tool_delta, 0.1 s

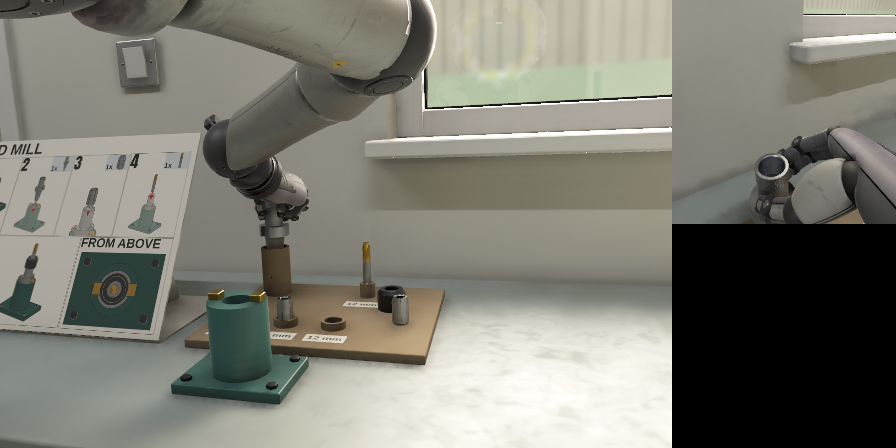R -99 121 840, -33 64 69, 90 1 43, 21, tips 12 22 104, 20 55 105, 5 56 106, -8 34 52. Base. Camera 1051, -1 17 99, 100 4 0

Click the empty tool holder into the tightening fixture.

R538499466500500500485t504525491i498489496m500486495r500500499 B500500500
